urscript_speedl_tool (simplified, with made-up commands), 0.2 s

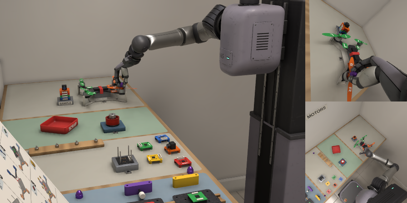R -129 448 1610, 1 100 -2, -76 2 65, 11, tips 13 29 104, 20 52 105, 5 53 105, -8 36 47. Base. Camera 523, 0 31 95, 100 1 0

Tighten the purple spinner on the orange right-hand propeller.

speedl(in_tool([-0.001, 0.002, -0.002, 0.01, 0.01, 1.53]), a=5)
rq_move(255)
set_thumb([0.000, 0.000, 0.000])
set_index([0.000, 0.000, 0.000])
set_middle([0.000, 0.000, 0.000])
set_ring([0.000, 0.000, 0.000])
set_base([0.000, 0.000, 0.00])
